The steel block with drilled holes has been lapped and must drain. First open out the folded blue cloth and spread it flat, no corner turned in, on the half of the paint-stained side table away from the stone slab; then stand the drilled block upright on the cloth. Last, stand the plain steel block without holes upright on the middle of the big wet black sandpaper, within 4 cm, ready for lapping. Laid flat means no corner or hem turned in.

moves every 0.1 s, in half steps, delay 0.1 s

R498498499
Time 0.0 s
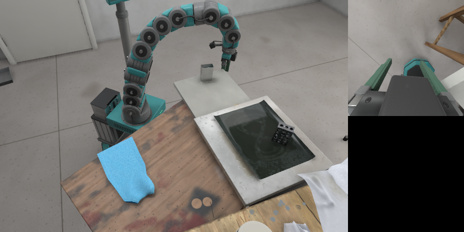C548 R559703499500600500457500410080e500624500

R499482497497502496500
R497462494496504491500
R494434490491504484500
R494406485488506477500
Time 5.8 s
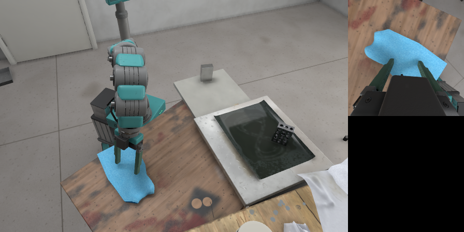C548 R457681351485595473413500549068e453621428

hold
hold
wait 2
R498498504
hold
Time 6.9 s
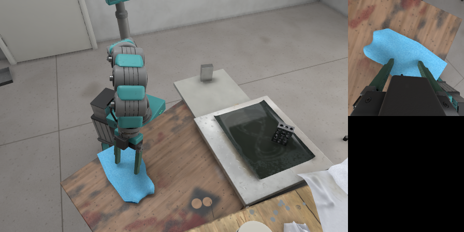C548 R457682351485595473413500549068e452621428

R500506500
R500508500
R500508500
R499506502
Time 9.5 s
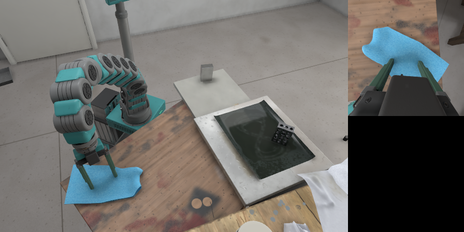C548 R438682339517595475416501446068e431630415

R433488502504540502484e485494498
R418498503505550503500e479494497
R417498502505550503494e481498494
R433498502504542502500e485500490
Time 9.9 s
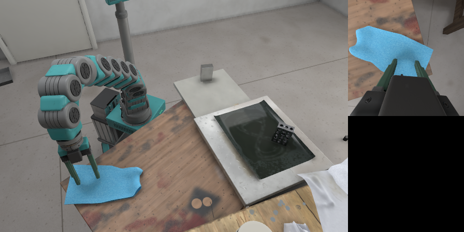C548 R425680339510596473405501469050e428629415

R449498502504532502500e490502490
R474496502502518501500
R492498502
hold
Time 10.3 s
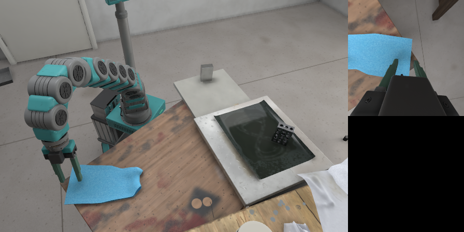C548 R414680339502597475400501493044e426629413

hold
hold
R499502502
R499508502
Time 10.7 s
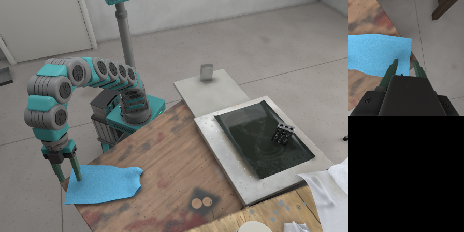C548 R414680339502597474400500493044e425629413

R501510503
R501508503
R500508500
R500508500
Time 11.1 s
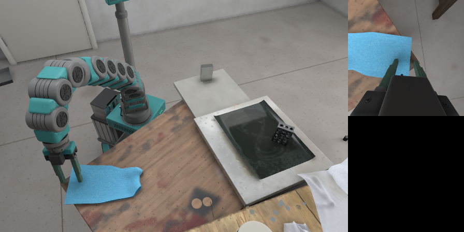C548 R414682339502597475400501493044e424629414

R502508501
R501510503
R501512503
R502498501
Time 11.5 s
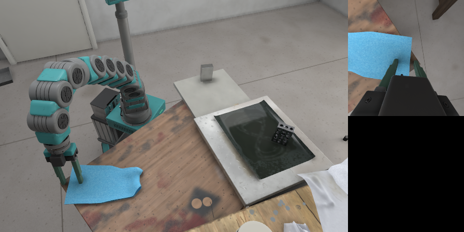C548 R414684339502597474400501493044e423629415

R500498500
hold
R501500503
hold
hold
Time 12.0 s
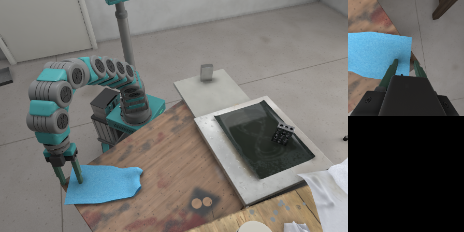C548 R414684339502597474400501493044e423629415

hold
R501498503
R501496503499502502460
R502496501499502502460
R502498501500500500460
hold
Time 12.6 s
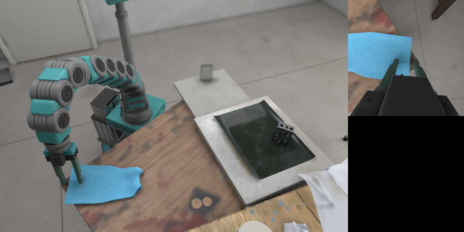C548 R414683339502597474400500494040e424629415

R499498502500500500460
hold
hold
hold
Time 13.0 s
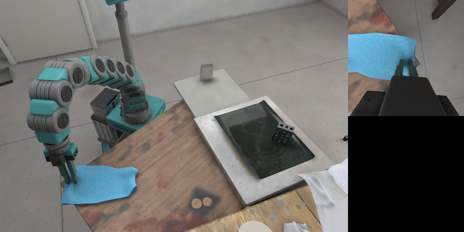C548 R414683339502597474400500494006e424629415

hold
hold
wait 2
R502496501
R509482500496500500500
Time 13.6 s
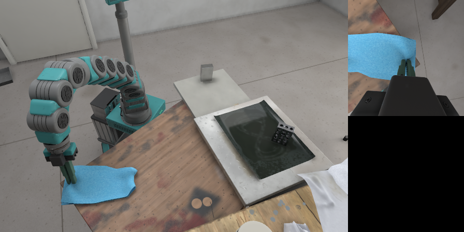C548 R414683339502597474400500494004e424629415

R518464501491500500500
R524450502488500500500
R526446498487500499500
R523450499487500499500
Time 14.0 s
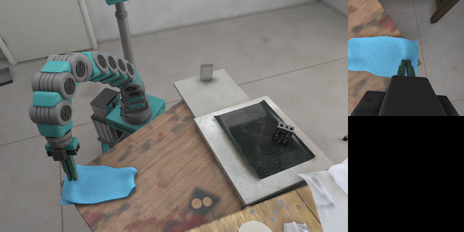C548 R418675339502595468400500494004e426625419

R521458500488500498500
R513474501
hold
R500498500
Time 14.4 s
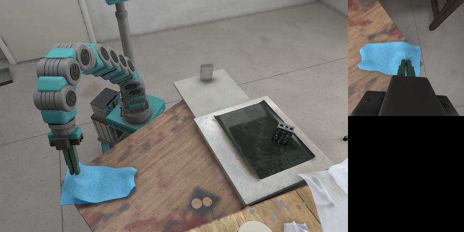C548 R421668339503592461400501494004e427623422

hold
hold
hold
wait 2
R514482503494500503500
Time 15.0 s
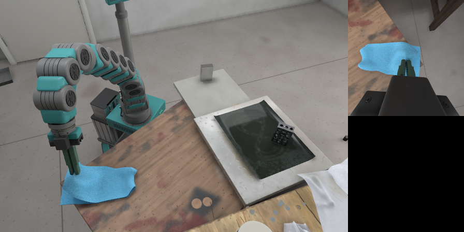C548 R421668339503592461400501494004e427623422

R531462506485500506500
R552440508479498509500
R566426509474498511500
R577430510475498512500
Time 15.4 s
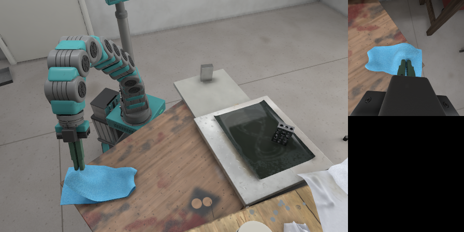C548 R430658340498587450400494493004e433616433

R584446510481496510500
R594462508487496511500
R601478508493496512500
R606488506498496512500
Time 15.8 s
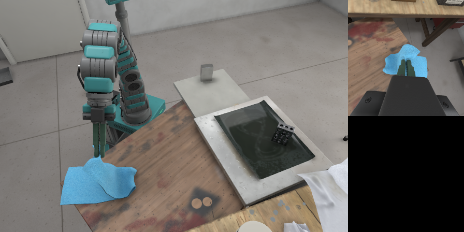C548 R450648342492579440402484493004e448613440

R606492506498496512500
R605502508499496513500
R601514508502498513500
R596528505504498514500
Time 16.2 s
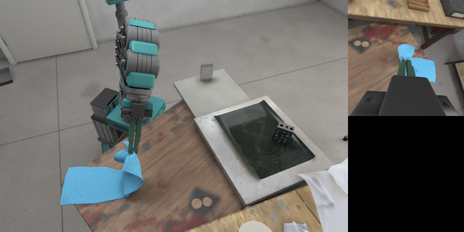C548 R470647343486578439404475490004e462615439

R590538506507498516500
R587552507510500515500
R585560503510500515500
R577558506508502514500
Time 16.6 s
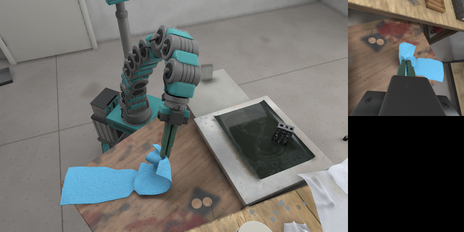C548 R492656344477579443407465488004e481622434

R569558504509502512500
R552548506507500508500
R537542502503500506500
R529536505502500505500
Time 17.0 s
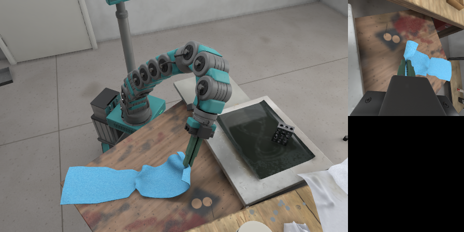C548 R508670345469580448411457487004e498633428

R529540502500500504500
R524538502500500504500
R521532503501500503525
R512518502
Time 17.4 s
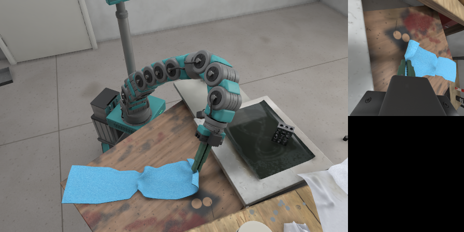C548 R514677346466579449412454487004e502637428

hold
hold
hold
hold
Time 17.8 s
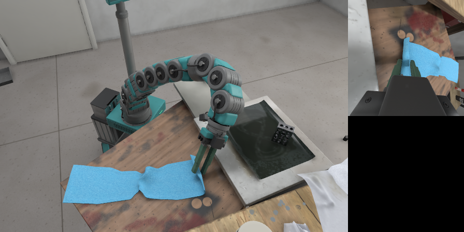C548 R515680346466579449413453487029e503638428

hold
hold
hold
R505476507502494496500
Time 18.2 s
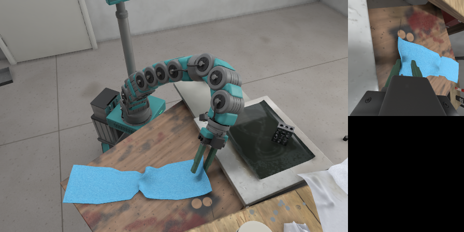C548 R515680346466579449413453487029e503638428

R513454514503486490503
R520436518502478483500
R529428523503474481516
R546430528503468479500
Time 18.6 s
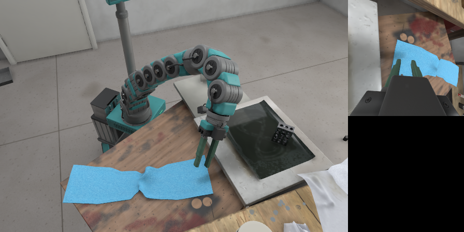C548 R519669349479583447411462475029e498631431

R566436530501464478532
R581444536500460475500
R599452541499458472530
R604458544498458474500
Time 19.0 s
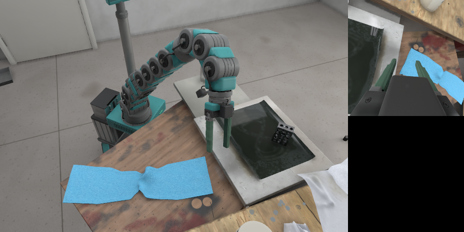C548 R535656356510584447417478449063e494626434

R608466544498458474500
R608476544500460475500
R607484546500462475500
R607492546499462477500
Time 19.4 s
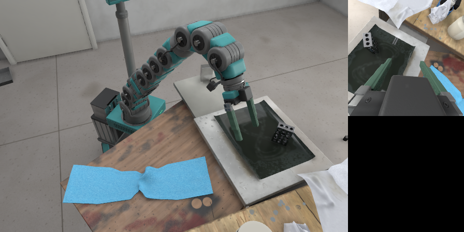C548 R556650365537580453431490428080e495626434

R604498548498464478500
R583498539499472481500
R555496528499482486500
R529496514500490491500
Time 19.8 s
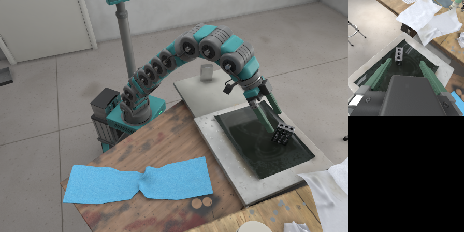C548 R578649375559573465450498413080e497627434

R508500507
hold
hold
R509514500498500499479
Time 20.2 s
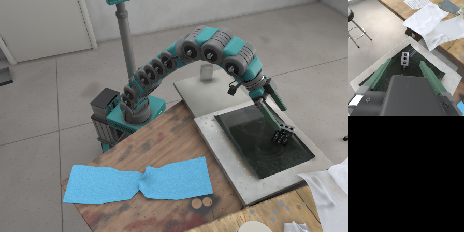C548 R582649376563571468454500411080e497628434

R521532500498500499476
R524538497
R525542491
R526540487
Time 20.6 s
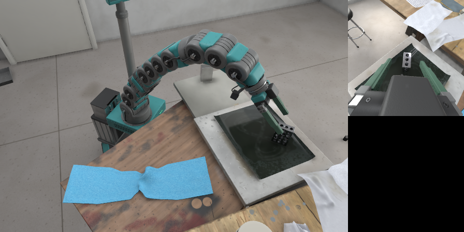C548 R586655376563571468454500411076e498628435

R526540487
R523536488
R519530490
R509516496
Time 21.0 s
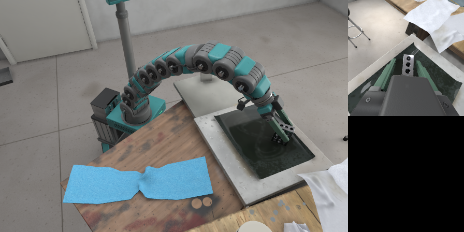C548 R592665373563571468454500411056e503633433

R500504500
hold
R498498499500500500460
R498498499500500500460
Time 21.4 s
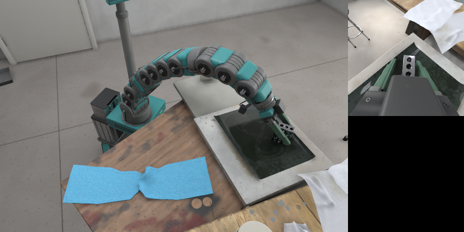C548 R593667373563571468454500411056e503634433

R497498501500500500460
R499498502500500500460
R500498500500500500460
R498498499500500500465
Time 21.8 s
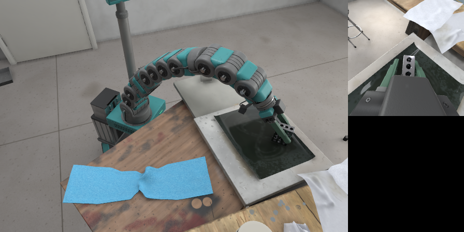C548 R593667373563571468454500411031e504634432

hold
hold
hold
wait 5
R491480500
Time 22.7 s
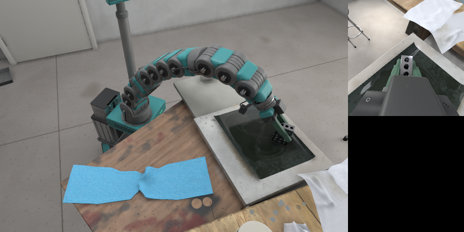C548 R593667372563571468454500411025e503634432

R483462498
R465456492500502500500
R446460486499506497500
R419476481501510498500
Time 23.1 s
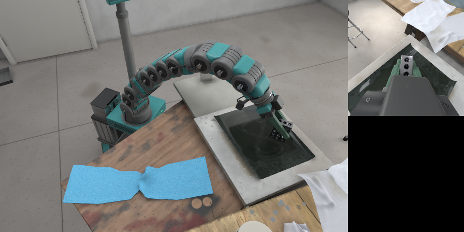C548 R586660370562571466452500412025e499631432

R399486476500514500500
R394496473501516503500
R393496475501516503500
R395496474502516501500
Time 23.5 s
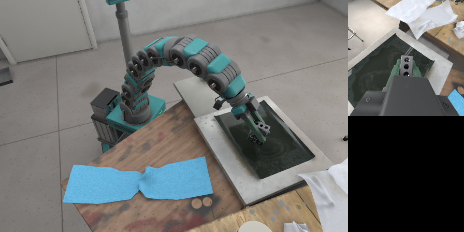C548 R566659365559570460444500417025e486624436

R393494475502516501500
R393498475501516503500
R394494473499516502500
R394498473500514500500
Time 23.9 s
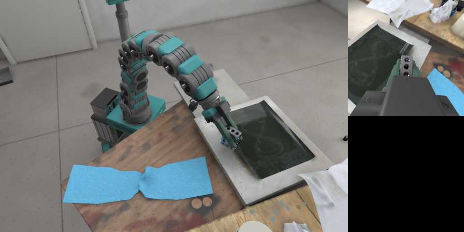C548 R540659358553570453433500426025e466619440

R393498475500514500500e445488513
R393500475501516503500e452492512
R395504474501516503500e450496507
R396502477500516500500
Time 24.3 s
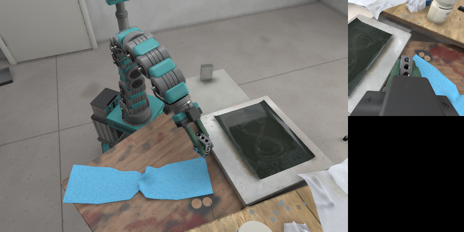C548 R516660352547571447425500434025e453617442

R394502476500516500500
R394504476502516501500
R394508476502516501500
R394508476500516500500
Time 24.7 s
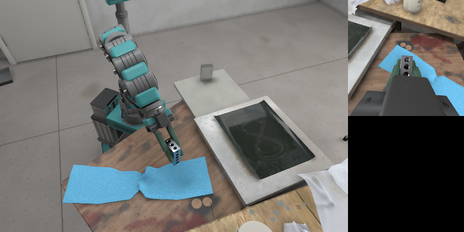C548 R495661347542571443419501442025e443617443

R394506473499516502500
R394504476499516502500
R394506476500516500500
R394506476502516501500
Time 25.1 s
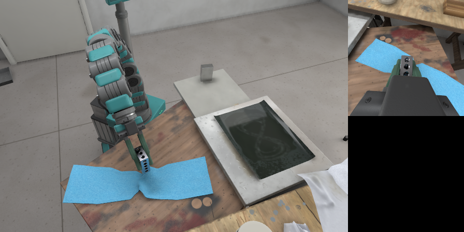C548 R469664340534570437412501453025e429619443

R396506477502516501500
R401506477499516502500
R410508480499514502500
R437518486499508502500
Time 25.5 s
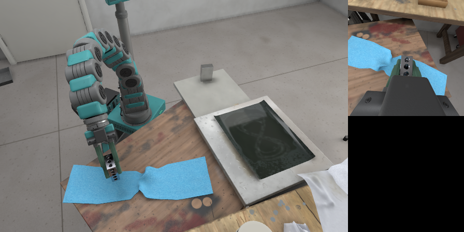C548 R449666335527571435407500462025e422621442

R461528492500504500500
R477534496
R487530499
R496518500
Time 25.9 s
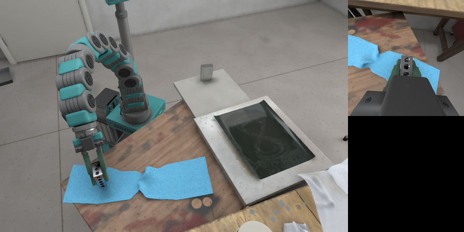C548 R441673333525571434406501465025e416624440

hold
hold
R501496503
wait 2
R503496504
hold
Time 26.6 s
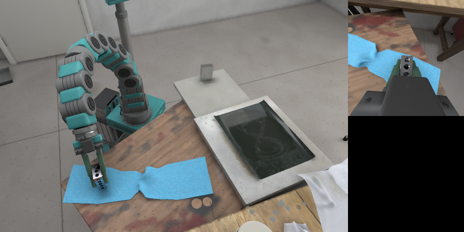C548 R440675333525571434406500465025e416625440

R504498502
R502498501
hold
hold
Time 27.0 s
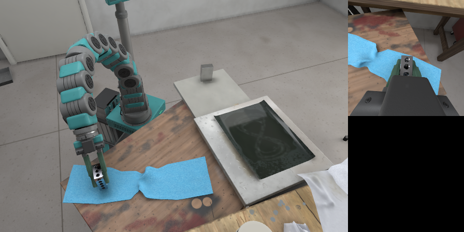C548 R440675333525571434406500465025e416625440

R501498503
R501502503
R501506503
R501508503
R501508503
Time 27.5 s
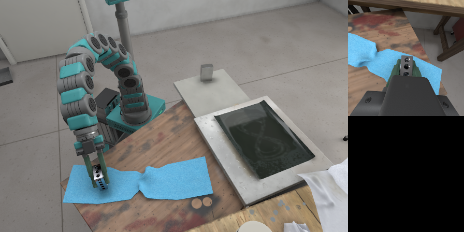C548 R441676333525571434406500465025e415625440

R501496503
hold
hold
hold
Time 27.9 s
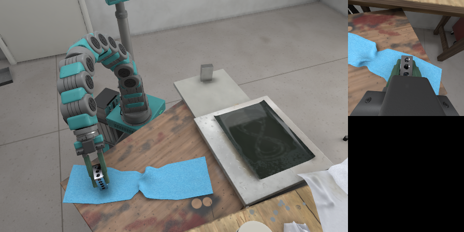C548 R440676333525571434406500465025e416625440

hold
hold
R500500500500500500530
hold
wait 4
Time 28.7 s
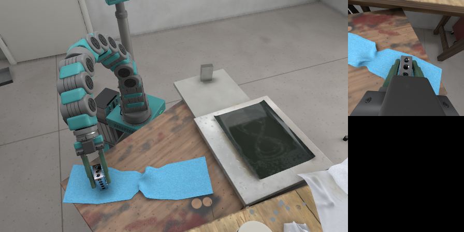C548 R440676333525571434406501465039e415625440

hold
hold
hold
hold
R497480514
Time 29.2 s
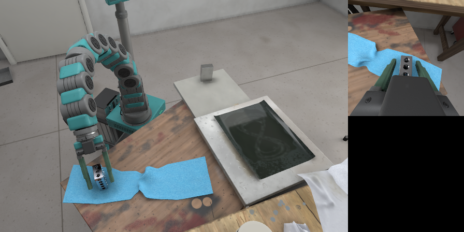C548 R440676333525571434406501465055e415625440

R492460527
R489444537
R491436545
R505444557499494502500
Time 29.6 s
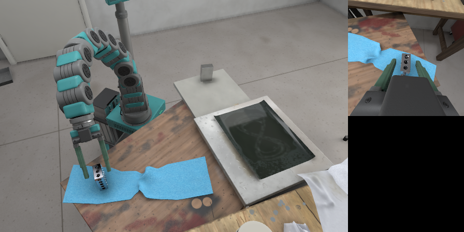C548 R438667340525571434406500465055e415622445

R524458564501486503504
R546476573504476502500
R564488583504470502507
R573492588503468504500
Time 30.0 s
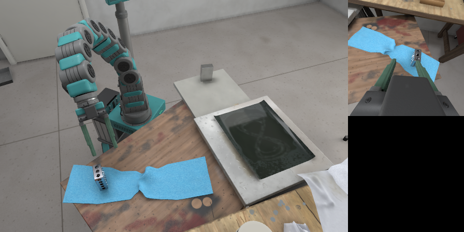C548 R445659355532571438412499453055e413618457

R574494589504466502509
R573494588504466502500
R573494588505466503512
R574492589505466503500
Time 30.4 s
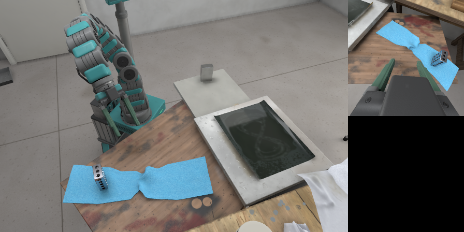C548 R461658375544573448425497433067e411618467

R573494588504466502503
R573496591504466502500
R573496591505466503500
R573494588505466503500
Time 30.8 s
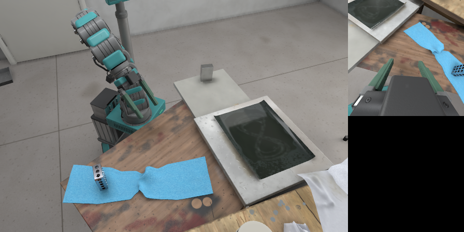C548 R476656395553575461444497417070e410617474

R573494588504466502505
R572494590504466502500e515492510
R569494591504468502503
R570494589504468502500
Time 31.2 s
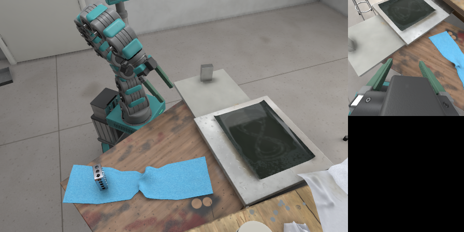C548 R493655418560577478468497405078e414615478

R570492589504466502500
R570494589504468502500
R570496589504472502500
R570498589504474502500
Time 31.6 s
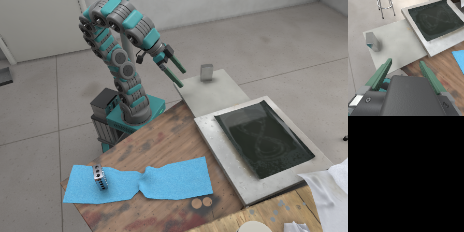C548 R506654435561579491488498401078e418614479

R568500588502476501500
R566502587503478499500
R564502583503480499500
R552502567503484499500
